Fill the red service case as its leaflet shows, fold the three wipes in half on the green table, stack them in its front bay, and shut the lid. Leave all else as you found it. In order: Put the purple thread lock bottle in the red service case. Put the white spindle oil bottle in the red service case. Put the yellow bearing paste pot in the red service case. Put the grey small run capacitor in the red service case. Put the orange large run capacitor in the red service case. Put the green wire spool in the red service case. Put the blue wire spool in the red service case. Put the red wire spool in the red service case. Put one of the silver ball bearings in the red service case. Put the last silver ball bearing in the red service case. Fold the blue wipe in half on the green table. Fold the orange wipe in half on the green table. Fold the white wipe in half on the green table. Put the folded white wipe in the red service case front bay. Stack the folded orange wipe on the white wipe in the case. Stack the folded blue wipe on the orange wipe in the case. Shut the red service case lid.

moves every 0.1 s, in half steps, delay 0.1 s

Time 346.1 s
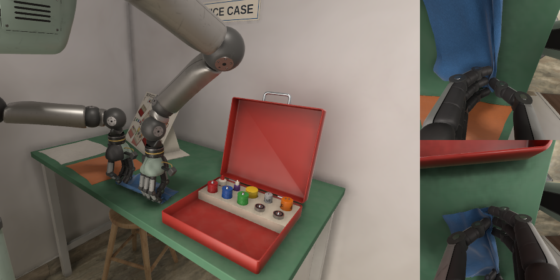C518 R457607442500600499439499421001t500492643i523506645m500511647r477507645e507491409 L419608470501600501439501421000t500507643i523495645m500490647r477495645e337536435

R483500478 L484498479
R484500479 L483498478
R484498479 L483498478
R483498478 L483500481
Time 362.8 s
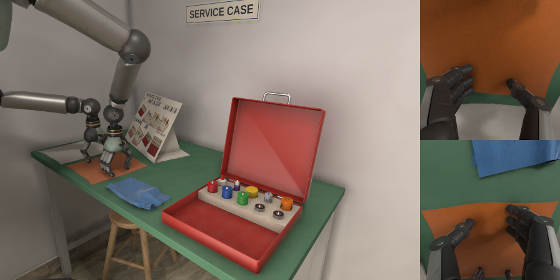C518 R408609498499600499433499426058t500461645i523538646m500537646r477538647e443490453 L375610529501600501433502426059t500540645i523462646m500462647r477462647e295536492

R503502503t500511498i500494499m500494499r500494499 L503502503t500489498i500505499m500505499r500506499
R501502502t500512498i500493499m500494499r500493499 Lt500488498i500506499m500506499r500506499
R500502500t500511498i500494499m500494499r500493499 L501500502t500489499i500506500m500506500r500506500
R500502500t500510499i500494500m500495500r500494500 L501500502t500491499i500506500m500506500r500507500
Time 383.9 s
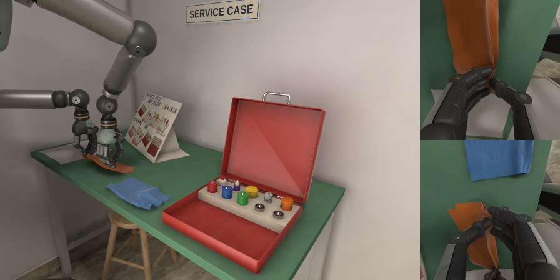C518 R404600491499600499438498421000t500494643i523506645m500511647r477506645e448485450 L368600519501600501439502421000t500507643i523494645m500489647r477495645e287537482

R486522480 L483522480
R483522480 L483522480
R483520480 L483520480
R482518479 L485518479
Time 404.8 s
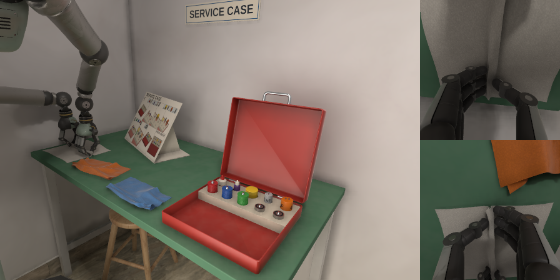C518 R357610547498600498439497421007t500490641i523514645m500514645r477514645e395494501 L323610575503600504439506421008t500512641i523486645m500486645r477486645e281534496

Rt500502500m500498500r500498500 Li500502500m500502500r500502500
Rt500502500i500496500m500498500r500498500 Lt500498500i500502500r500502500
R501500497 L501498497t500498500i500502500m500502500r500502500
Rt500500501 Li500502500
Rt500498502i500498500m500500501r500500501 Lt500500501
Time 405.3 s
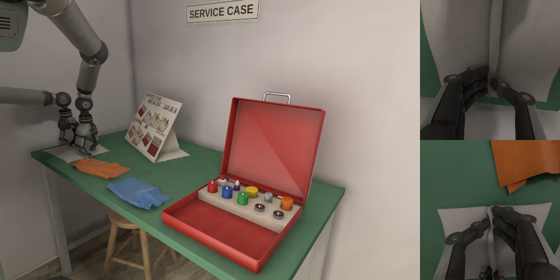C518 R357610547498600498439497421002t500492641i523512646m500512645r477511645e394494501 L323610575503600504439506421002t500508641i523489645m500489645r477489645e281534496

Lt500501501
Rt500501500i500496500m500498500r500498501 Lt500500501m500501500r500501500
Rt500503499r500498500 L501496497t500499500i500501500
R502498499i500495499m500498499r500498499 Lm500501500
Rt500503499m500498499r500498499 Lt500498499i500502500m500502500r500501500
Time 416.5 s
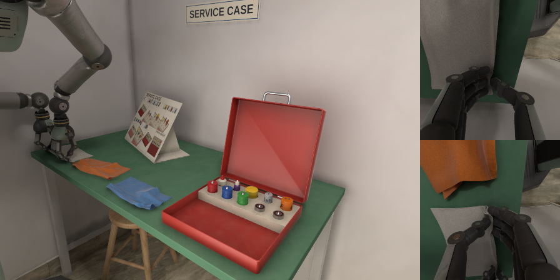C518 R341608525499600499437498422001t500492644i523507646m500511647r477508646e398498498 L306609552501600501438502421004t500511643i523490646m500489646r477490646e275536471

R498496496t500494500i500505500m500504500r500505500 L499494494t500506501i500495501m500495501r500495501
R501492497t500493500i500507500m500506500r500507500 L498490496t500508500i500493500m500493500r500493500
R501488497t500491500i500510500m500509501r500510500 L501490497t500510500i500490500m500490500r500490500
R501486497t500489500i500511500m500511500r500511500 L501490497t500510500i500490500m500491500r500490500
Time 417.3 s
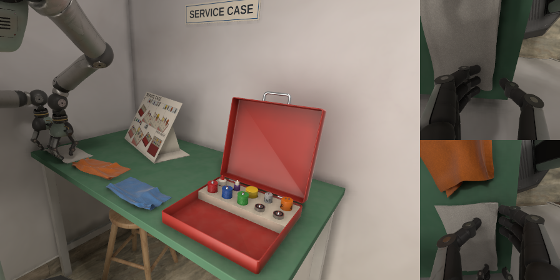C518 R340604524499600499437498422033t500474645i523525646m500525646r477525646e400496499 L306605552501600501438502421034t500527645i523474647m500475647r477474647e278537469

R528490534 L515488515
R536496543502498499500 L521494524500502500500
R538498547 L523498527
R539498550 L525500528
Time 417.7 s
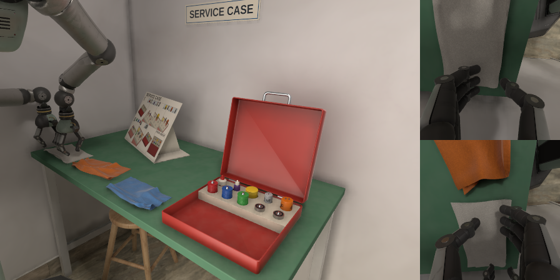C518 R347602533499600499438499422036t500472645i523526646m500526646r477526646e402493501 L309603556501600501437502422035t500528645i523474647m500474647r477474647e281537474

R539500549502500499500 L523502527499500503500
R534502542 L521502524
R526506530 L519504518
R519510518 L511508510
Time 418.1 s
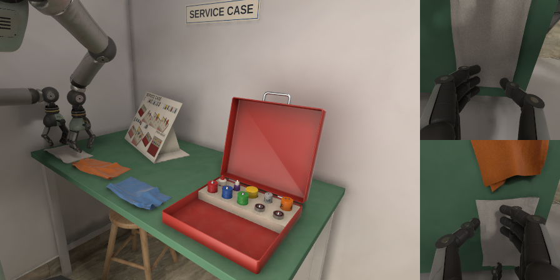C518 R354602544499600500438499422036t500472645i523526646m500526646r477526646e401491502 L314604562500600500437500422036t500528645i523474647m500474647r477474647e282536482

R509514507 L503512503
R503516501 L502512499
R498514496 L501510497e494498516
R500508496 L501506497
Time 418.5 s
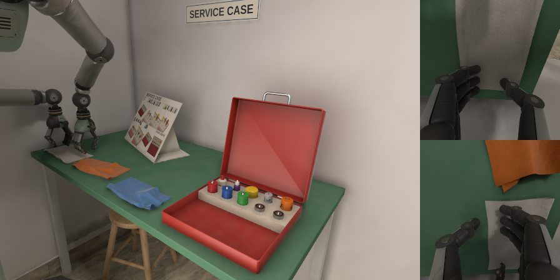C518 R356606545499600500438499421036t500472645i523526646m500526646r477526646e399493501 L315606563500600500437500422036t500528645i523474647m500474647r477474647e280536484

R501504497
hold
R501498497
hold
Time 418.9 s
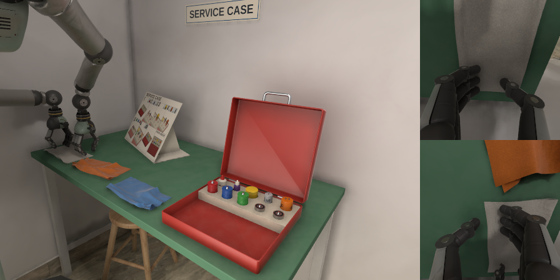C518 R356607545499600500438500421036t500472645i523526646m500526646r477526646e398493501 L315607563500600501437500422036t500528645i523474647m500474647r477474647e280536484

hold
R501504497 L501504497
R501508497 L501508497
R501510497 L499508498
R501508497 L499506498
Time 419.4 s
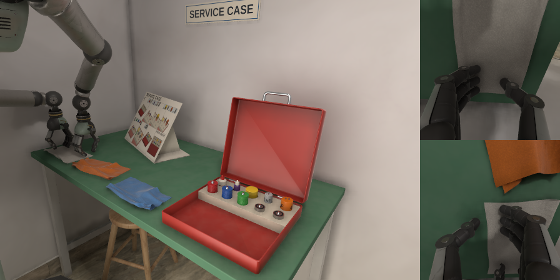C518 R356608545499600500438500421036t500472645i523526646m500526646r477526646e398494501 L315609563500600500437500422036t500528645i523474647m500474647r477474647e279536485

R500506496 L501506497
R501502497 L502504499
R504502498 L503500501
R505502502 L506500504i500499500
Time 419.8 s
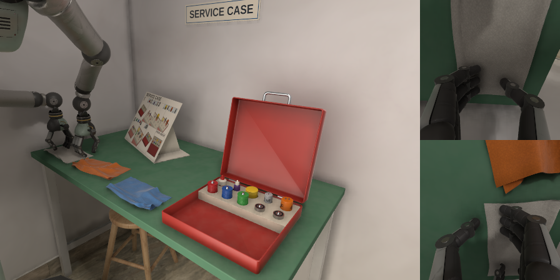C518 R356609546499600500438499422036t500472645i523526646m500526646r477525646e397495500 L315610563500600501437501422035t500528645i523475646m500474647r477474646e278536486

R506500504i500500501 L508500508
R507500506 L508500508
R509502507r500501501 L507500506
R509502507i500497500 L507500506i500498501
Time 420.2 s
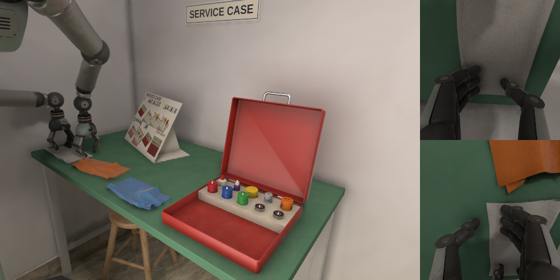C518 R357609547499600499438499421037t500472645i523529647m500526646r477526647e396494501 L317610565500600501437501422035t500528645i523475646m500475647r477475646e279536488

R509502505r500499500 L508500508
R509502505i500495499r500499499 L509500507m500498500
R509502507 L509500507
R509502507i500495500 L507500506i500497501
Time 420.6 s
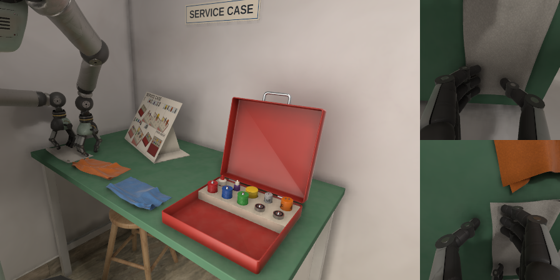C518 R358609548499600499438499422037t500472645i523528647m500527646r477526646e395494501 L318610567500600501437501422035t500528645i523475646m500475646r477475646e279535489

Ri500495500r500499500 Lr500498501
Rm500499500 Li500496501
L502500499m500498501
Li500495501
hold
R504498498 L502496499
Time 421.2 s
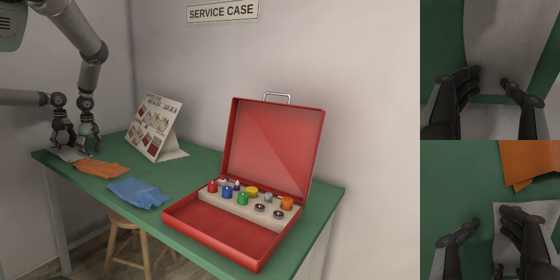C518 R358609549499600499438499421036t500472645i523526647m500526646r477526646e395494501 L318610567500600501437501422036t500528645i523475647m500474647r477474647e280535490

R504492498 L502492499
R504484498502500499500 L502486499i500497500r500499500
R500476496i500501500 L500480496i500501500m500501500r500500499
R492476486i500503500r500501500 L498478490i500503500
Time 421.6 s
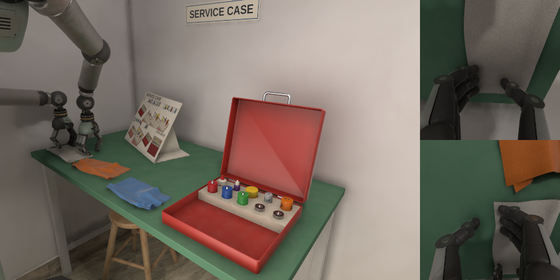C518 R359607549500600500438500421036t500472645i523523647m500526646r477525646e398493501 L319608568500600500437500422037t500528645i523471647m500473647r477473647e281535489

R482482473500502500500 L492480486r500501500
R468490457498504501500e506498499 L483486477500502500500i500502499
R458496444498504501500 L475492467500504500500
R454498439498504501500 L471496463502506499500
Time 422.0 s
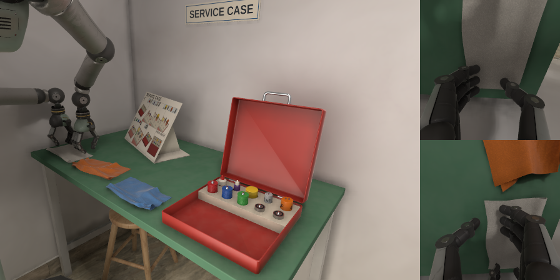C518 R355604544499600500437499422036t500472645i523526647m500526646r477526646e400492501 L317605565500600501437501422036t500528645i523474647m500474647r477474647e282536486

R452498436499506503500 L467498460
R453498438499506503500 L469498459500504500500
R456500439498504501500 L471498463500504500500
R460502448498504501500 L478504470500504500500
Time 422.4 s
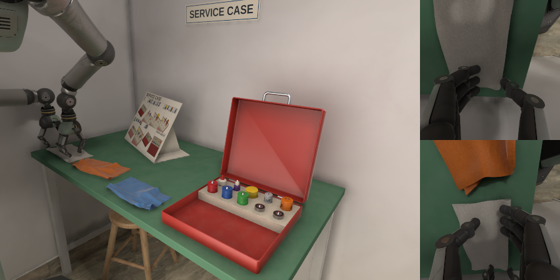C518 R344604531498600499434498425036t500472645i523526647m500526646r477526646e401495499 L309604557501600501434502425036t500528645i523474646m500474647r477474647e280537476

R470506461 L486508478
R483512475 L493512488
R495516489 L498514494
R501514497 L499512498
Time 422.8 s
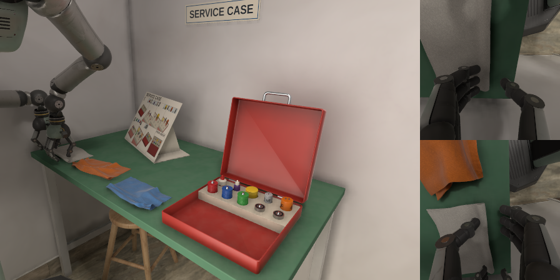C518 R337606522498600498433497426036t500472645i523526647m500526646r477526646e398499498 L306606552501600501433502426036t500528645i523474646m500474647r477474647e277537471

R501508497 L501508497
R501502497
hold
hold
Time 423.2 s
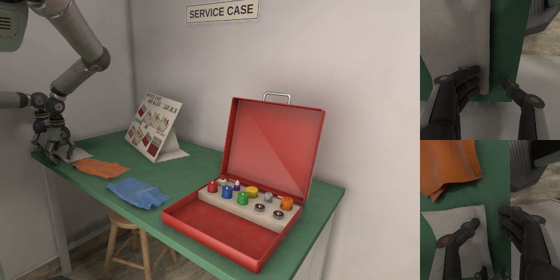C518 R337608522498600498433497426036t500472645i523526647m500526646r477526646e397500497 L306608552501600501433501426036t500528645i523474646m500474647r477474647e275537472

hold
R505500502 L503500501
R509504507 L503502503
R509506507 L503504503
R505506502 L503506501
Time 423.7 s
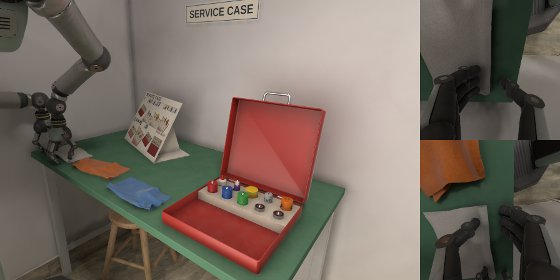C518 R338609523498600498433497426036t500472645i523526647m500526646r477526646e398500497 L306609553501600501433502426036t500528645i523474646m500474647r477474647e275537473

R502504499 L501506497
R502504499t500502500i500498500m500499500r500499500 L501504497t500498500i500501501m500502500r500502500
R502504499i500499500 L502502499t500497499i500501500m500502499
R503504501t500505499i500497499m500498500r500498500 L504502500t500494498i500502499m500504499r500503499
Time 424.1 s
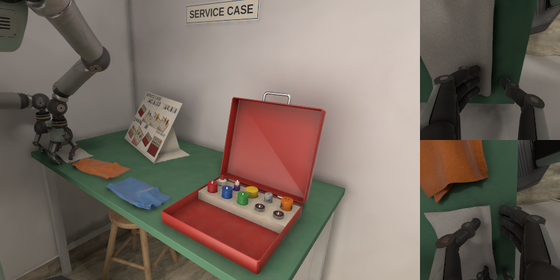C518 R339609524498600498433498426034t500474644i523525647m500525646r477526646e397500497 L306610553501600502433502426034t500527645i523475647m500475647r477475647e274536474

R503504501t500502500i500497500m500498500r500498500 L504502500t500497500i500502500r500503500
R503504501t500503501i500496500m500496500r500496500 L504500500t500499500i500501500m500501500r500501500
R503502501t500502501i500496500m500496500r500496500 L503500501t500496499i500502500m500502500r500502500
R503502501t500499501i500499500m500499500r500500501 L503500501t500499501i500501501
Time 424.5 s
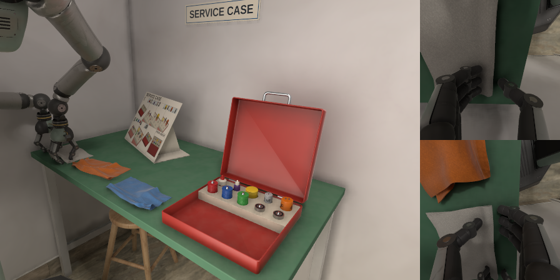C518 R340609524499600498433498426028t500477644i523522646m500522646r477523646e397500497 L307610554501600501433502426029t500524644i523477646m500477646r477478646e274536474

R503504501t500503500i500498500m500498500r500498500 L504500500t500497501i500503501m500504501r500504501
R503504501t500501501i500498500m500498500r500498500 L505500502t500497501i500504501
R503504503t500503501i500496500m500496500r500495500 Lt500496500i500504500m500504500r500504500
R503504501t500503501i500495500m500496500r500495500 L503502501i500501500m500501500r500501500
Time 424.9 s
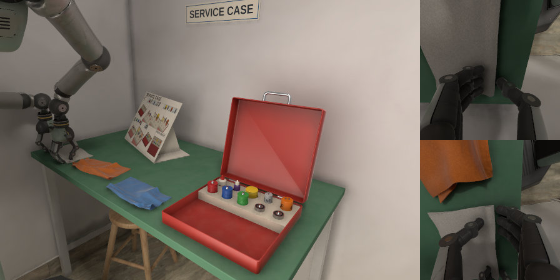C518 R340610525499600498433498426022t500480644i523519646m500520646r477521647e397500497 L308610555501600501433502426021t500521645i523482646m500481647r477482647e274536475

R503504501t500503501m500496500r500495500 L503502501t500494498i500502499m500503499r500503499
R503504501t500500501i500499500m500499500r500499500 L503502501t500498500i500502500m500502500r500502500
Rt500504499i500498499m500497499r500497499 L503500501i500500501m500501500r500500501
Rt500508497i500495498m500495498r500495498 Lt500495499i500502500m500502500r500502500
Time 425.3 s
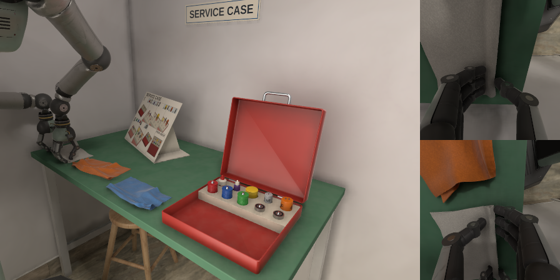C518 R341610526499600498433498426014t500485644i523516646m500516646r477516646e398499497 L308610555501600501433502426014t500517644i523485646m500485646r477485646e275536476

Rt500508497 Lt500491497i500504499m500504499r500504499
Rm500496499r500496499 Lt500490497i500504499m500504499r500504499
Li500504499m500504499r500504499
R500500496t500504499i500498500
